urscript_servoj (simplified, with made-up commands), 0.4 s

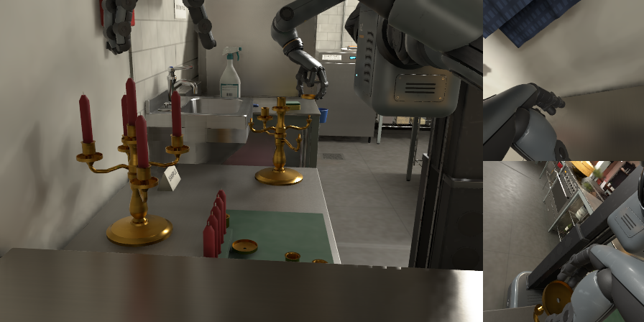R joints 50 136 -62 142 142 -87 -132, 219 -371 1073, 1 1 -100, -82 58 0, 50, tips 17 13 124, 26 79 125, 6 80 125, -14 43 57. L joints -6 85 36 121 68 -99 54, 461 489 1261, 0 0 -100, -82 -58 0, 96, tips 17 13 122, 29 -106 123, 6 -107 125, -18 -107 121. Torso joints 726. Base. Camera 321 1035 1280, 8 -95 -30, -100 -8 1
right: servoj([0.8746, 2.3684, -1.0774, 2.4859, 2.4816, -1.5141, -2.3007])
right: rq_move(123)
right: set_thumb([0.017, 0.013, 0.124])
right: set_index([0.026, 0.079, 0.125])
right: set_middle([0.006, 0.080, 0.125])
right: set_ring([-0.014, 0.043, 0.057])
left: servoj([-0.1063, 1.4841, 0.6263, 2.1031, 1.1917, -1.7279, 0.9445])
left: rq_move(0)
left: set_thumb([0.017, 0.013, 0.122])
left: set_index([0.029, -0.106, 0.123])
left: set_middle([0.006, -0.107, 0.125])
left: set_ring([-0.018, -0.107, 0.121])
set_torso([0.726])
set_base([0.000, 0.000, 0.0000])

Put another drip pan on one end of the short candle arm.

right: servoj([0.8670, 2.3612, -1.0826, 2.4884, 2.4690, -1.5008, -2.2977])
right: rq_move(162)
right: set_thumb([0.017, 0.024, 0.123])
right: set_index([0.026, 0.073, 0.125])
right: set_middle([0.006, 0.073, 0.124])
right: set_ring([-0.013, 0.043, 0.056])
left: servoj([-0.1059, 1.4856, 0.6247, 2.1027, 1.1920, -1.7271, 0.9452])
set_base([0.000, 0.000, -0.0001])
